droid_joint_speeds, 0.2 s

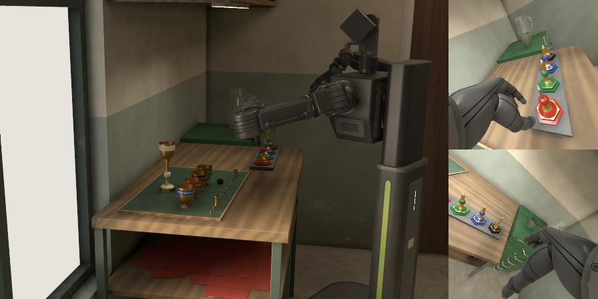R joints 143 88 -123 122 -91 70 -159, 441 -340 1029, 0 0 -100, 97 26 0, 81, tips 13 -10 103, 18 89 104, 3 90 105, -11 90 102, -24 88 86. L joints 65 56 -74 121 62 -55 48, 473 104 871, -12 -26 -96, -91 42 0, 16, tips 13 -19 104, 13 -59 105, 6 -36 63, -8 -34 55, -18 -33 50. Torso joints 646. Base. Camera -925 1950 1394, 63 -74 -23, -76 -65 1

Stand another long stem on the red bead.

[0.00, 0.00, 0.00, 0.00, 0.00, 0.00, 0.00, 0.00, 0.000, 0.000, 0.000, 0.000, 0.000, 0.000, 0.000, 0.000, 0.000, 0.000, 0.000, 0.000, 0.000, 0.000, 0.000, -0.19, 0.70, 0.06, 0.19, 0.07, 0.25, -0.20, 0.85, 0.000, -0.016, -0.002, 0.003, 0.019, -0.002, 0.000, 0.000, -0.005, 0.000, 0.000, 0.000, 0.000, 0.000, 0.000, 0.000, 0.000, 0.000, 0.00]
